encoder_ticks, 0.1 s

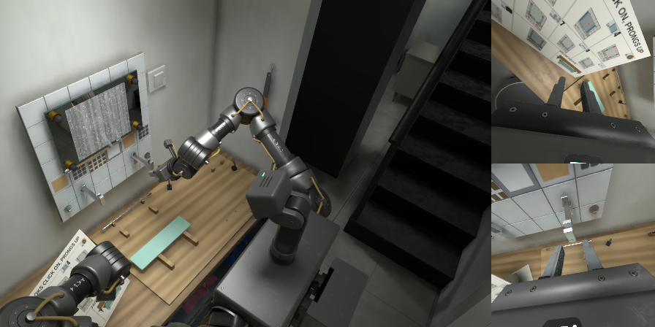R joints 120 19 -115 116 -71 -29 8, 623 -159 327, 75 -4 -66, -5 -100 0, 36. L joints 129 39 -125 139 -57 -12 -132, 466 238 267, 41 -11 -91, 61 -70 36, 30. Torso joints 763. Base. Camera -57 506 1315, 31 -64 -70, -84 -54 12
3412,2269,738,3363,1241,1712,2134,36,3514,2488,622,3625,1394,1916,541,30,763,0,0,2048

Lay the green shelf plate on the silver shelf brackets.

3442,2240,706,3430,1237,1732,2181,43,3513,2486,622,3623,1394,1916,541,30,763,0,0,2048
